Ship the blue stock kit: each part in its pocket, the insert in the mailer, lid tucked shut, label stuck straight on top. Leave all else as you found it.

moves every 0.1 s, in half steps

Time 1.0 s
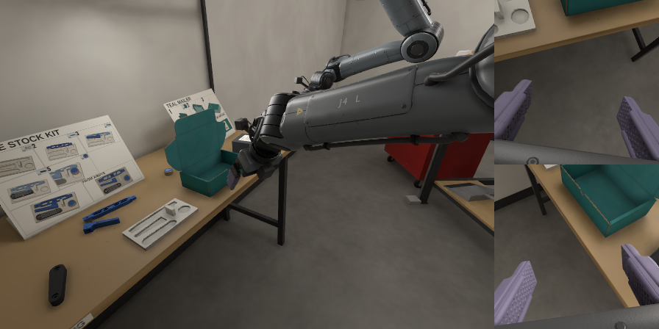C527 R538574480433567468448487584094e635505454 L498584388471582550587501549094e555505289

hold
B500499496
B500497486
B499494472
B498491459
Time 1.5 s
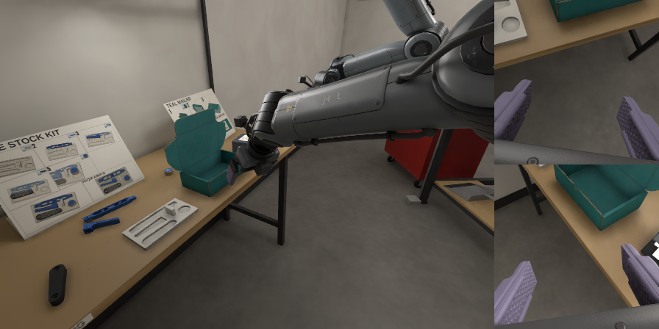C527 R543574484431567473453487587094e638505453 L497584395474582551590501544094e550505292

B498489448
B497487439
B497486433
B497485430
B497485428
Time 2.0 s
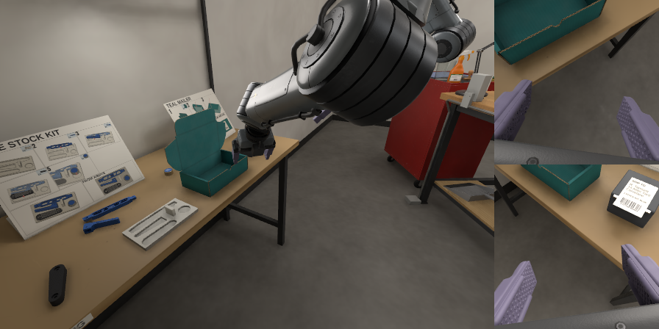C527 R568574500426567490476487596094e651505447 L501584425488582556598501520094e528506311

B496485430
B497486434
B497488441
B498490451
B499492463
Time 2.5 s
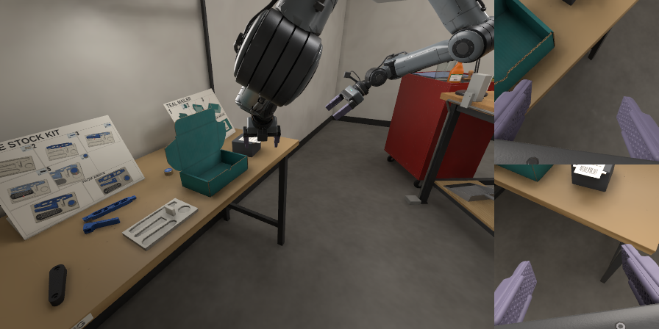C527 R593574509426567507498487599094e663505437 L511584451501582557600501498094e510506335

B499495475
B500497488
B501499493
B503499485
B506498470
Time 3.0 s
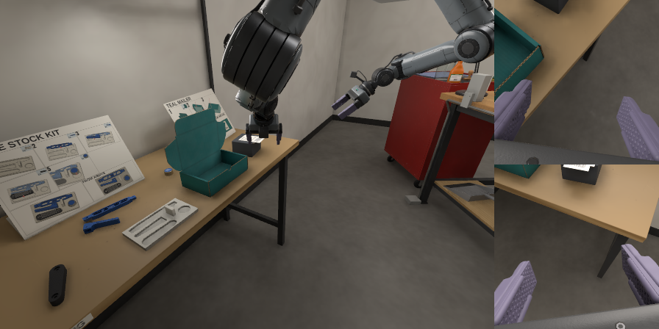C527 R599574510427567512505487599094e665505434 L514584457504582557600501491094e506505342

B508496456
B510495446
B512494438
B513494432
B513493428
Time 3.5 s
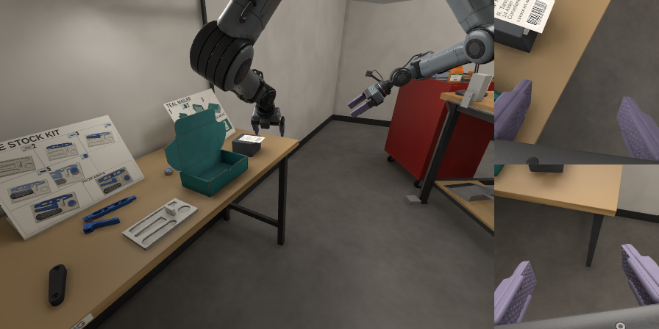C527 R617574514431567529527487595094e664505425 L522584482517582555595501469094e489506369

B513493428
B513494431
B512494436
B511495443
B509496453
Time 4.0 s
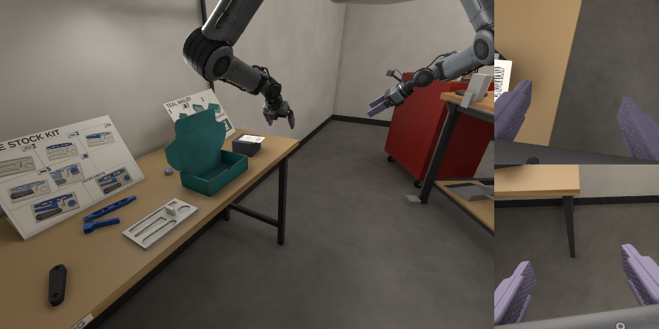C527 R638574512441567544550487586094e661505414 L538584505530582549584501446094e478506405

B506497465
B504498478
hold
hold
hold
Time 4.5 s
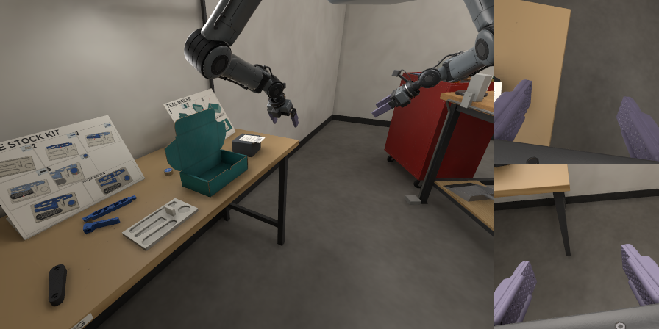C527 R642574511443567548554487583094e660505412 L542584509533582547581501442094e476505416

hold
hold
hold
L487496494500494500500
L474490488500486500500
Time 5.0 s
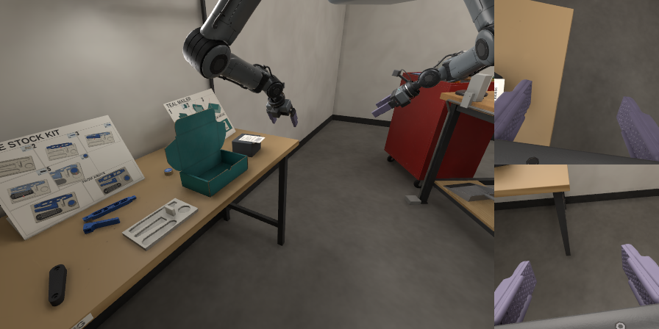C527 R642574511443567548554487583094e660505412 L540583508531582548583501445094e476505415

L456484480500478500500
L441478473500472500460
L432476469499468497460
L428476467499464497460
L427476467500464500500
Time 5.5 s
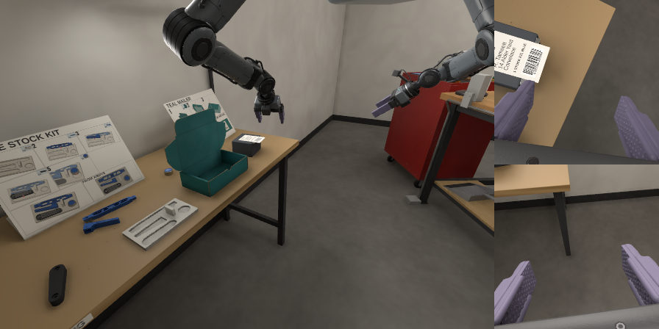C527 R642574511443567548554487583094e660505412 L523577500517582554596499472081e469496403

L427476465500464500464
L427476465500464500500
L427476465500464500500
L428478463498464499500
L425478464500464500500
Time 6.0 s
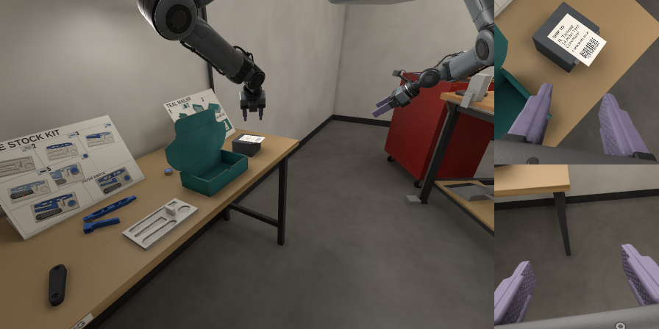C527 R642574511443567548554487583094e660506412 L502570490498583556600498506052e462482393

L425478464500464500500
L426478462501464498500
L428478463500464500500
L426480462498464499500
L428480463498464499500
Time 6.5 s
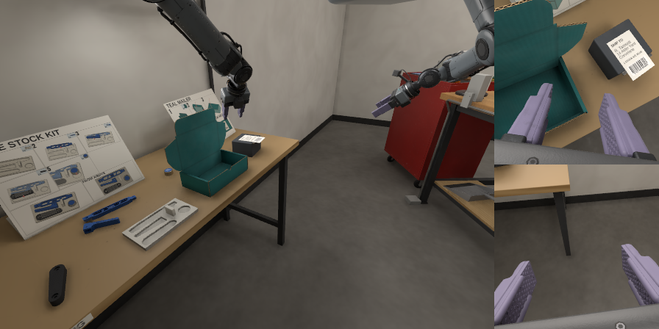C527 R642574511443567548554487583094e660506412 L482564479480583552592497540052e455466389

L426480460498464499500
L426480460500464500500
L426482460500464500500
L428482461498464499500
L428482461498464499500
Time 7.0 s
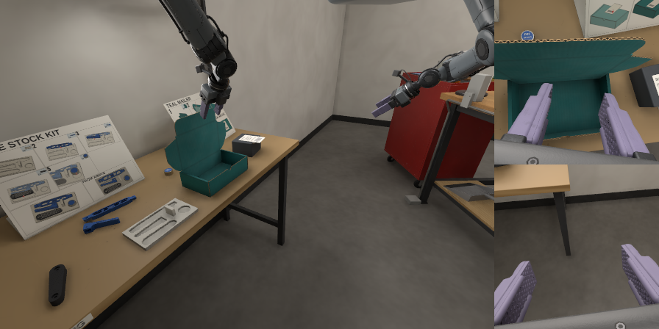C527 R642574511443567548554487583094e660505412 L462559468464584542573497569052e451448391

L427482459500462500500
L427484459500462500500
L429484459498464499500
L429484459499464497500
L430484457499464497500
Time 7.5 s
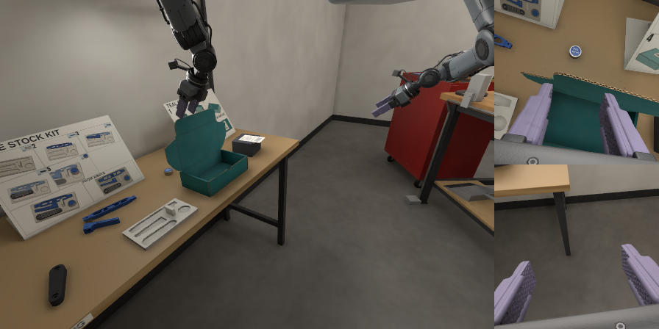C527 R642574511443567548554487583094e660505412 L441554457453584526544497590052e450434394

L430486457498464499500
L430486457498464499500
L431488458498462499500
L431488458498462499500
L431488460500464500500
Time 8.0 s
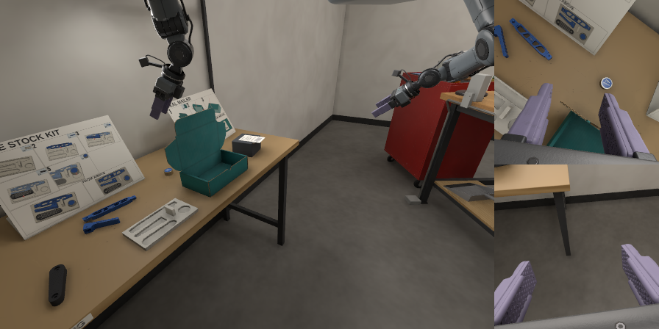C527 R642574511443567548554487583094e660505412 L422550445447585508510497599052e450428395

L431488460498464499500
L431490458499464497500
L433490458499464497500
L433490458498464499500
L435492461500464500500
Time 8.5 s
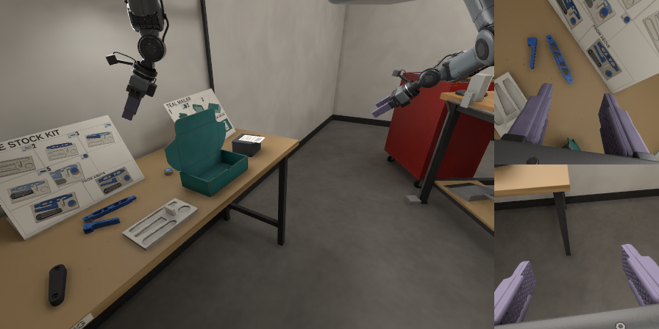C527 R642574511443567548554487583094e660505412 L403548433449586489476498597052e450429394

L433492460498464499500
L433492460498464499500
L434494463500464500500
L434494463498464499500
L435494461498464499500
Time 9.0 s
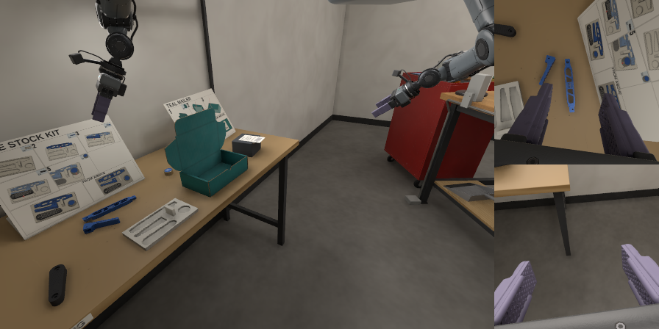C527 R642574511443567548554487583094e660505412 L384546423457586472444499583052e450441394

L440496463498466499500
L446496466497470501500
L459498477499478502500
L475500486500486500500
L487500494498492499500
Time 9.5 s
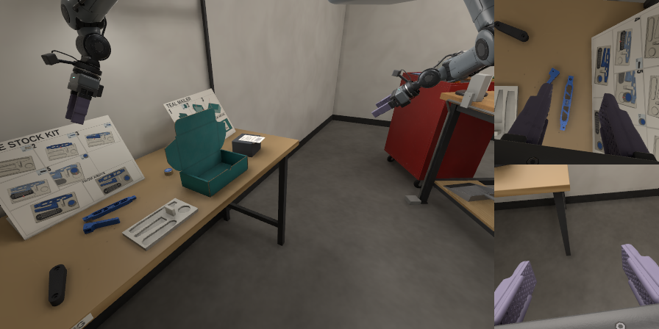C527 R642574511443567548554487583094e660505412 L373545416465586463427500568052e450457398

hold
hold
hold
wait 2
R500502500 L500502500
R500510500e500510500 L500508500e501508496
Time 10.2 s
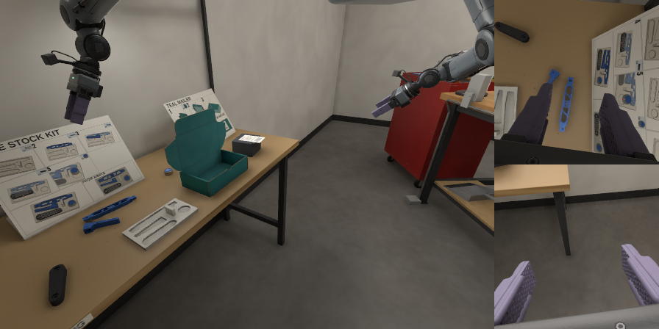C527 R642574511443567548554487583094e660506412 L373546416465586462426500568052e450458399

R500520500e500522500 L500520500e502520494
R500530500e500532500 L501530498e501530496
R500538500e500538500 L500538500e501538498
R500548500e499542502 L499548502e500544500
R500552500e499544504 L499552502e502548501
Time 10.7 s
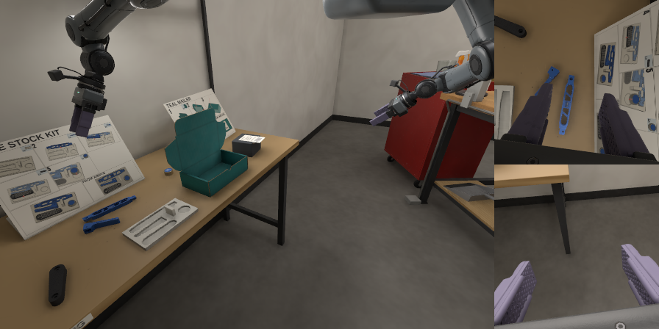C527 R642585511443567548555487583094e659515412 L373556416465586462426500568052e450468399

R500546500e499542502 L500546500e501544498
R500540500e500540500 L500540500e501538498
R500540500e500538500 L500540500e501538498
R500538500e500538500 L500538500e501538498
R500538500e500538500 L500540500e501538498
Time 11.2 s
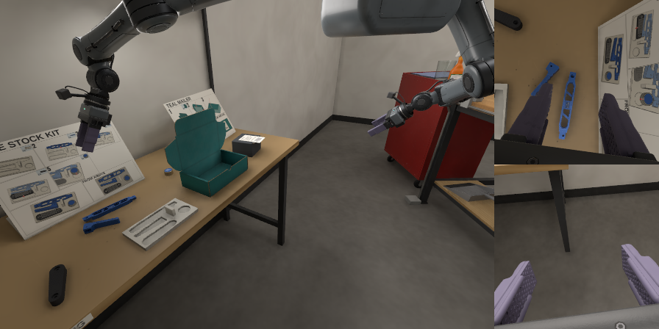C527 R642597511443567548554487583094e659526412 L373568416465586462426500568052e450479399

R501538498e501538498 L499538502e501536498
R500538500e500540500 L500540500e501538498
R500538500e500540500 L500538500e501538498
R500538500e500540500 L500538500e501538498
R500540500e500540500 L500538500e501540498
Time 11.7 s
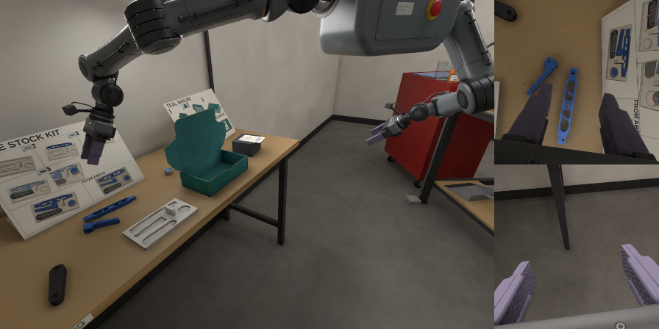C527 R642608511443567548554487583094e659537412 L373579416465586462426500568052e450490399

R500540500e500540500 L500540500e501540498
R500538500e500540500 L500540500e501538498
R500538500e500540500 L500538500e501538498
R500542500e500540500 L500540500e501540498
R500540500e500540500 L500540500e501540498
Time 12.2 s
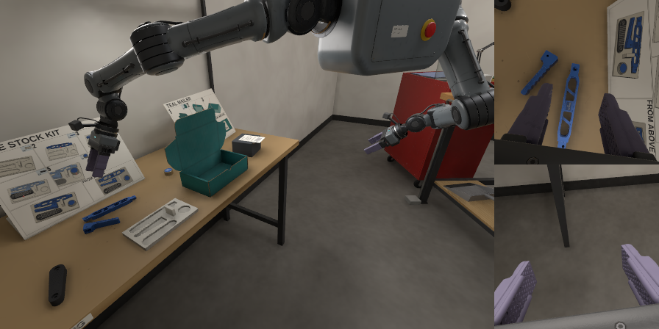C527 R642619511443567548554487583094e659548412 L373590416465586462426500568052e450502399

R500538500e500540500 L500540500e501540498
R500534500e501538498 L500534500e499536497
R500526500e501536496 L500526500e499530496
R500516500e501524498 L498516499e499518497
Le501506498
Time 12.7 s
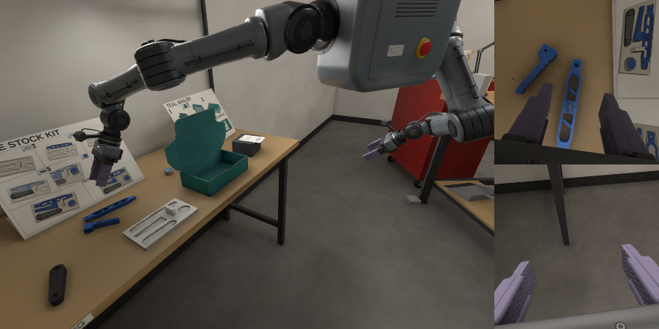C527 R642626511443567548554487583094e659558412 L373597415465586462426500568052e450510399

hold
hold
hold
hold
L501518503
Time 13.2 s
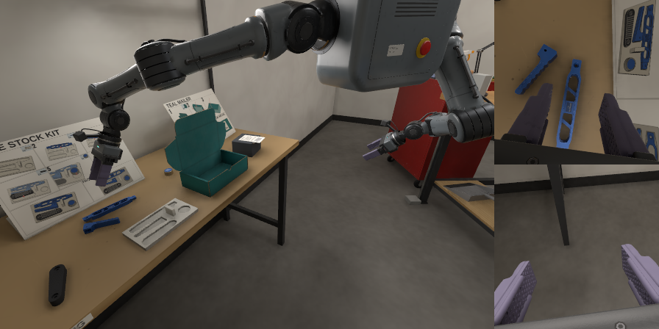C527 R642626511443567548554487583094e659558412 L373597416465586462426500568052e450510399

L502538501
L502564501
L502584501502502501500
L502586501
L503576499
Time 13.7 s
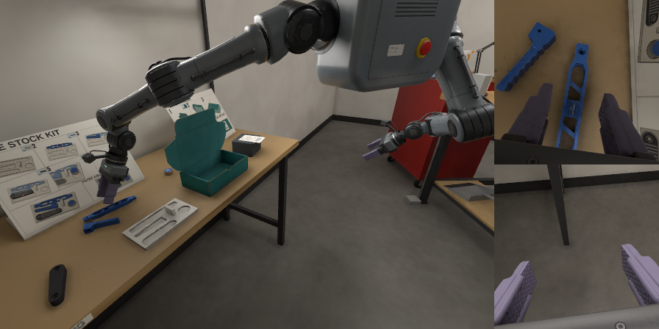C527 R642626511443567548554487583094e659558412 L374617416465586463427500568052e452521403

L500558500499500502500
L498538499
L497518501
L500506500
hold
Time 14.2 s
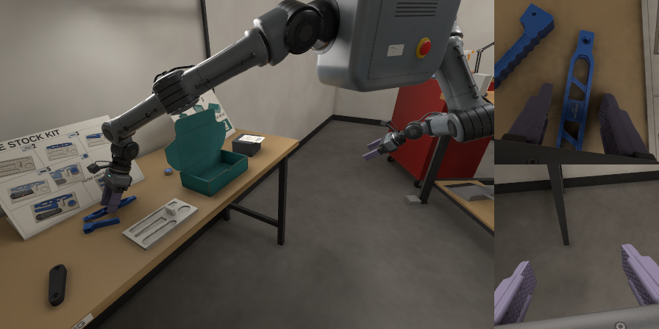C527 R642626511443567548554487583094e659558412 L373624416465586462427500568052e454527407

L500500500500500500460
L500500500500500500460
L500500500500500500460
hold
L500500500500500500462
hold
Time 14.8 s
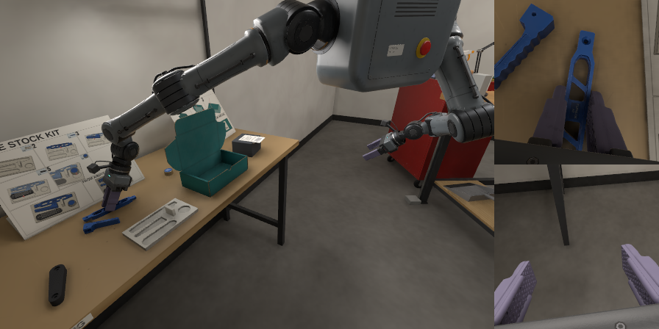C527 R642626511443567548554487583094e659558412 L373624416465586462427500568025e454527407

hold
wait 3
L500484500
L503464499
L510440495
L524428491500498500500
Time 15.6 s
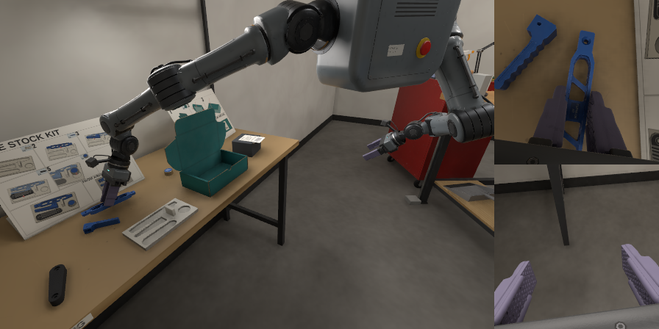C527 R642626511443567548554487583094e659558412 L375617415464586463427499568025e453521402

L557448480500494500500
L587480470501490498500
L602498467501490498500
L604500467501488498500
L604502467499488497500
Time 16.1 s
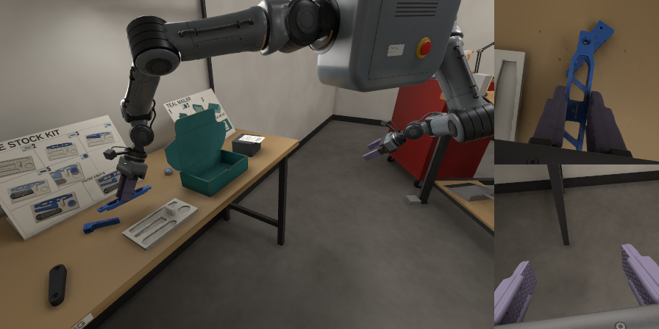C527 R642626511443567548554487583094e659558412 L397610408467586460422499562025e450498393

L602504467499490497500
L591518470501490498500
L570530476501492498500
L540536487
L512534495500498500500
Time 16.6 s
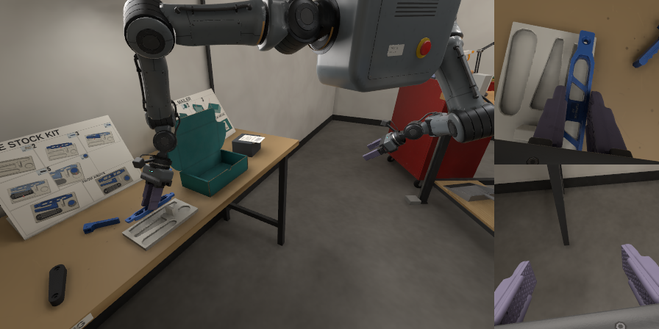C527 R642626511443567548554487583094e659558412 L418615401471586458418500557025e449492394

L500520500
hold
hold
L500500500
L501502498
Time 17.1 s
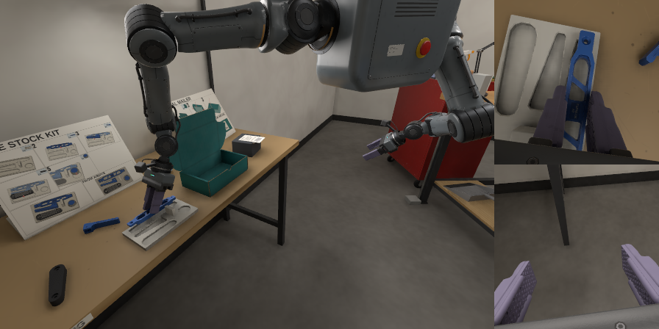C527 R642626511443567548554487583094e659558412 L418618402471586458417500556025e450495393

L500510500
L498516499
L498516499
L500514500
L499512502
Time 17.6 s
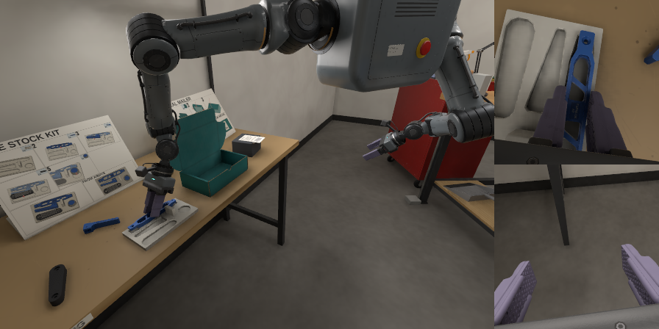C527 R642626511443567548554487583094e659558412 L418621401471586458417500556025e451500392

L499510502
L500506500
hold
hold
L500500500
hold
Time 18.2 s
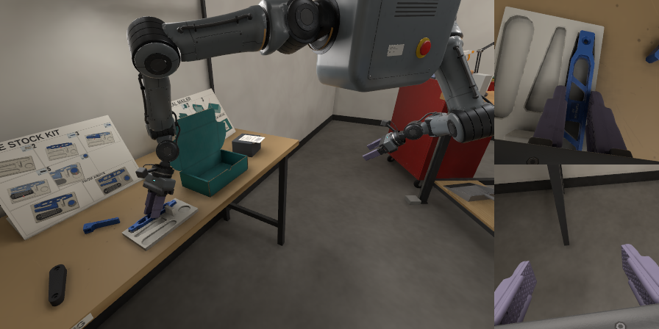C527 R642626511443567548554487583094e659558412 L417622401471586457417500556025e451501392

hold
hold
L500500500500500500510
L500500500500500500508
hold
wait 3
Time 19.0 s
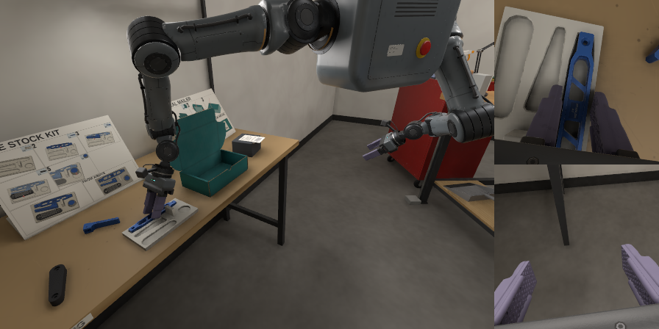C527 R642626511443567548554487583094e659558412 L417622401471586458417500556033e451500392

L500496500
L500486500
L496468499500502500500
L489444496499502502500
L471436493497506503500
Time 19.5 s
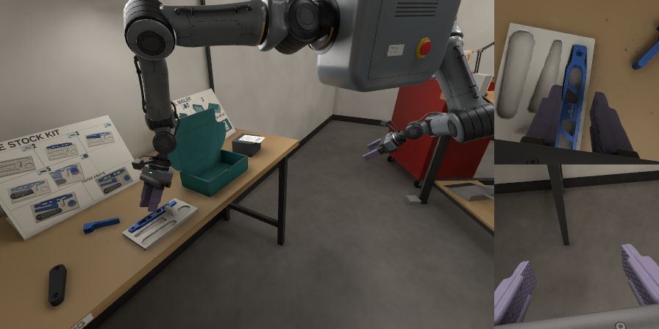C527 R642626511443567548554487583094e659558412 L416613401469585458418499558033e449491394

L440452485494514505500
L417470478492518506505
L407476475491520508500
L407480477491520508500
L414482482491520508500
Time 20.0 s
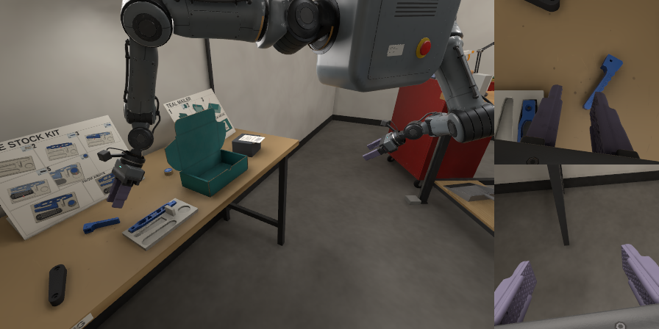C527 R642626511443567548554487583094e659558412 L392605395457580458430499571034e449485397

L429486484493516508500
L451490489494512505500
L471494493497508503500
L486498498
hold
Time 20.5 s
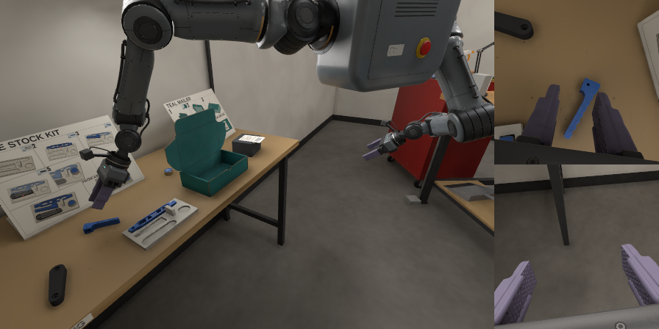C527 R642626511443567548554487583094e659558412 L382603393451577459436500577038e449487396

hold
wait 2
B498500499
B492502494
B481505486
B470509478
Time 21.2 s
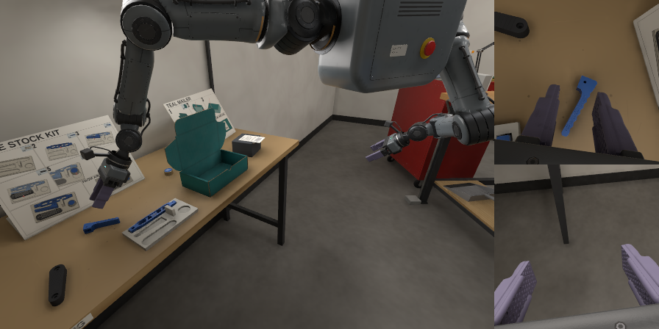C527 R645626505444567549557487581094e660558406 L382603394449577461438499578038e449487395

B460512471
B452514465
B446515460
B442517457
B440518455
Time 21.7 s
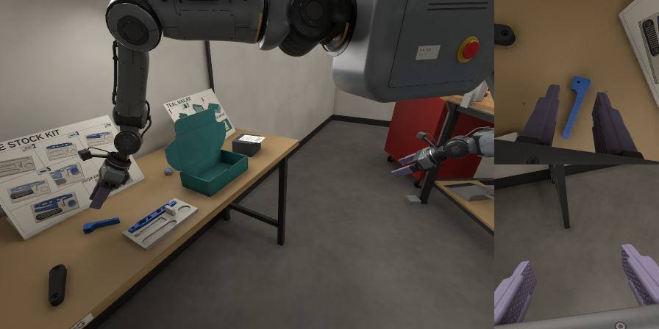C527 R657626465452567557568487572094e657558369 L381603395444577468450500587038e447487387

B439519454
B441518456
B444517459
B450515463
B457513468
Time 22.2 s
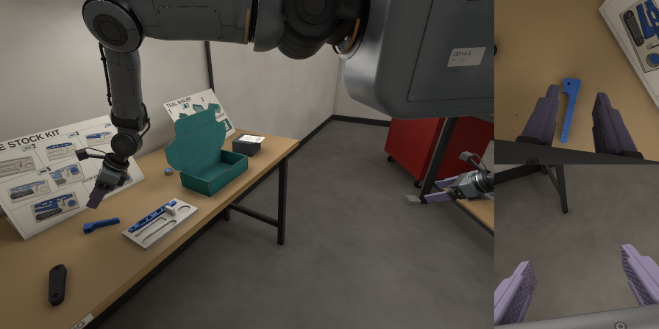C527 R662626422462567564579487560094e647558326 L378603396440577477465500594038e443487378

B466510475
B476506482
B487503490
hold
hold
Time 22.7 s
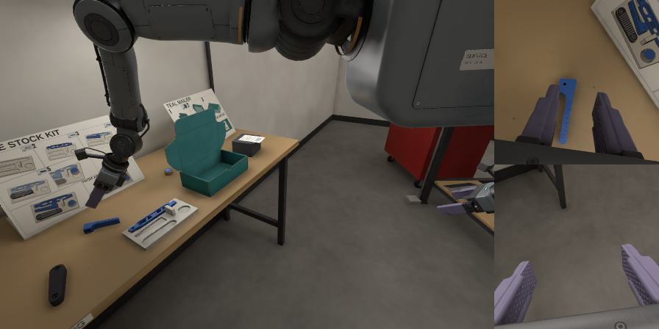C527 R663626409465567566582487556094e642558311 L378603397439577480469499595038e441487375

hold
hold
hold
hold
hold
L499512497
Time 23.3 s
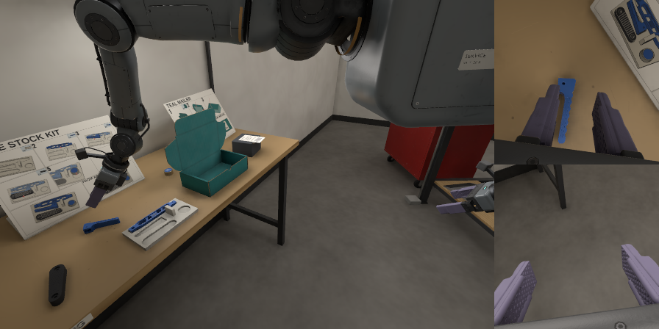C527 R663626410465567565582487556094e642558311 L378603397439577480469499595038e441487376

L497528495
L498548493
L496560492
L495560494
L495554496500500500500
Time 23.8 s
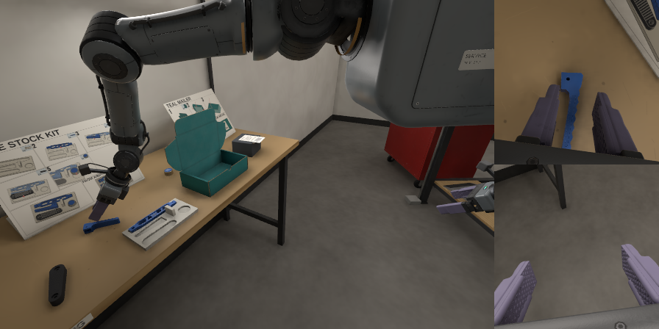C527 R663626410465567565582487556094e642558311 L377616396439577480469500595038e441502370

L497542497
L498528499
L497512501
L500504500
hold
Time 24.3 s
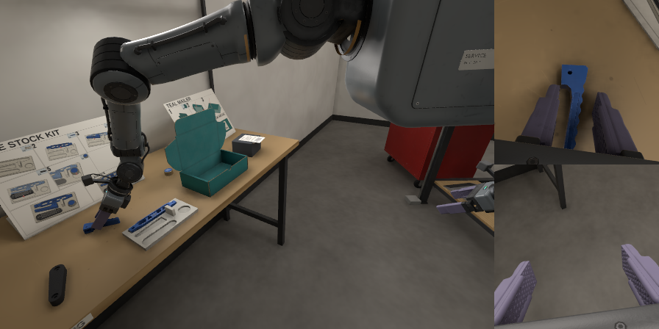C527 R663626410465567565582487556094e642558311 L376623395439577480469500595038e442510368

L500500500500500500462
hold
hold
hold
hold
hold
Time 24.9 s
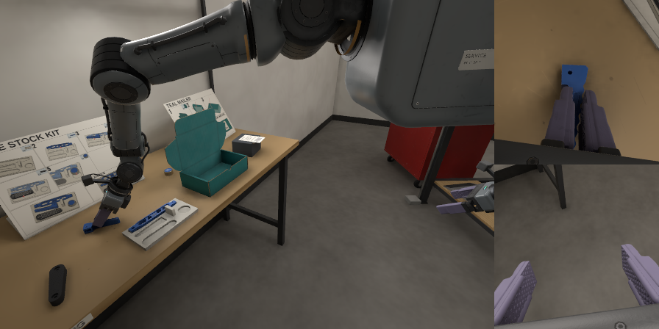C527 R663626410465567565582487556094e642558311 L376623395439577480469500595011e442510368

hold
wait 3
L501482498
L500460500
L499436502500506500500
L506428502500514500500
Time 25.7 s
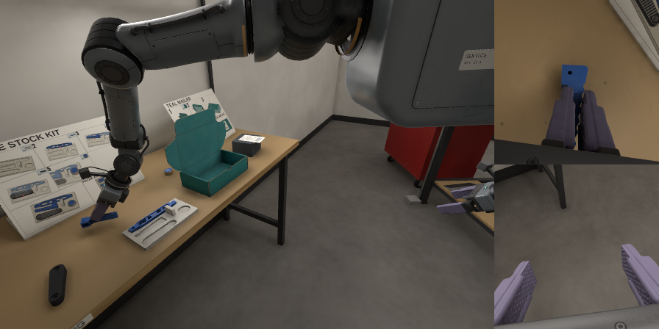C527 R663626410465567565582487556094e642558311 L377615396438577482471499596011e441499371

L512450502498524499500
L518484502498532499500
L521500500500536500500
L521500500500538500500
L518498502500538500500
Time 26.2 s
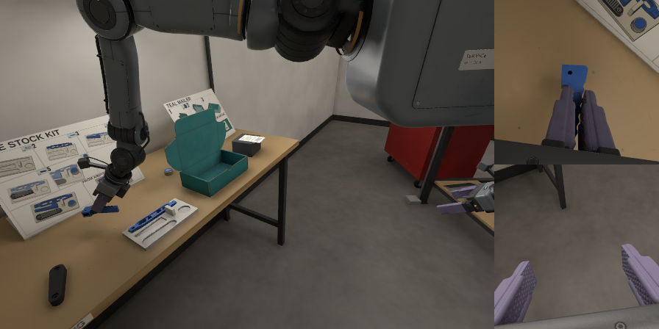C527 R663626410465567565582487556094e642558311 L381608396436576500500500600011e442482379

L518498503500538500500
L520500502500538500500
L520500502501538498500
L520498504503538499500
L522500503502538501500
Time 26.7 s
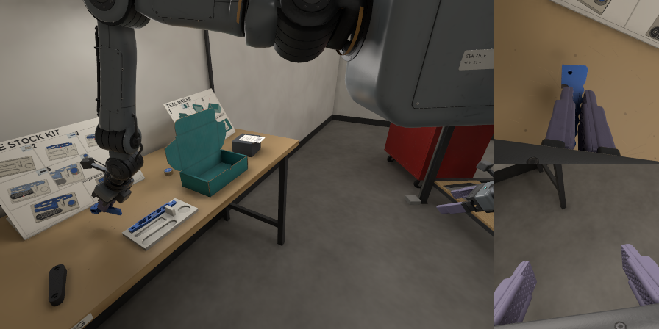C527 R663626410465567565582487556094e642558311 L387608397440577523536500593011e443479382

L523500501500536500500
L523500501500536500500
L522500503500538500500
L523500501500538500500
L523500501502538501500
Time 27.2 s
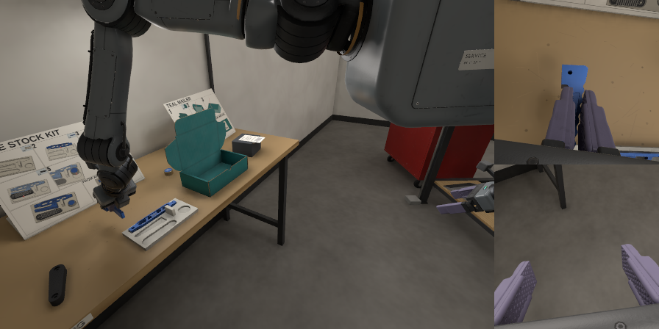C527 R663626410465567565582487556094e642558311 L393608397452577542567501575011e442481381

L525500501502538501500
L525500501500538500500
L525500501501538498500
L523500499501538498500
L524500497500536500500
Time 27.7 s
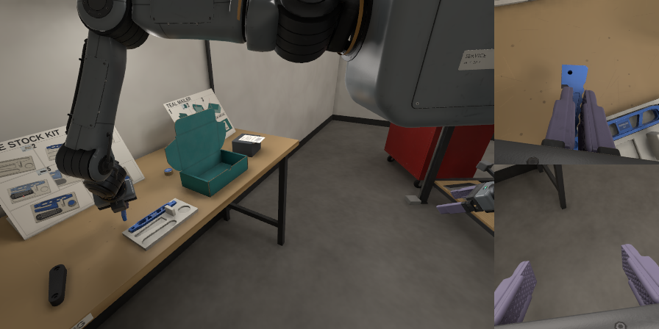C527 R663626410465567565582487556094e642558311 L400608397471577557589500546011e441486378

L525500499500536500500
L525500499500538500500
L526500498500538500500
L526500498500538500500
L526500498501536498500
